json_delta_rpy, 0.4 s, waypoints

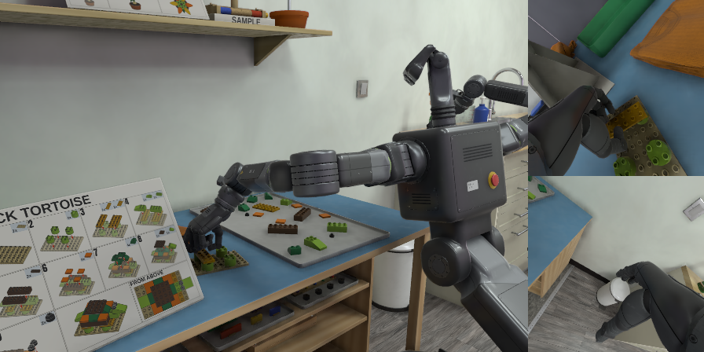R 320 -387 1003, 0 0 -100, 100 0 0, 96, tips 15 -12 123, 21 106 124, 4 106 125, -13 107 122, -28 104 102. L 335 633 780, 1 -1 -100, -18 -98 1, 13, tips 17 -28 107, 17 -69 108, 6 -43 74, -10 -40 66, -21 -39 59. Base. Camera -657 1149 1254, 79 -57 -23, -58 -81 0

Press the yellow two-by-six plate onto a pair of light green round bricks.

{"right": {"position": {"x": 0.0, "y": -0.1, "z": -0.1}}, "left": {"position": {"x": 0.1, "y": 0.1, "z": -5.9}, "rotation": {"roll": 0.3, "pitch": 0.3, "yaw": 0.0}, "grip": 0.12, "thumb": {"thumb_x": 0.5, "thumb_y": -2.7, "thumb_z": 0.1}, "index": {"index_x": 0.0, "index_y": -0.9, "index_z": 0.1}, "middle": {"middle_x": 0.0, "middle_y": -0.1, "middle_z": 0.2}, "ring": {"ring_x": -0.1, "ring_y": 0.0, "ring_z": 0.3}, "little": {"little_x": 0.4, "little_y": -0.1, "little_z": 0.1}}, "base": {"forward": 0.0, "left": 0.2, "turn_left": 0.0}}
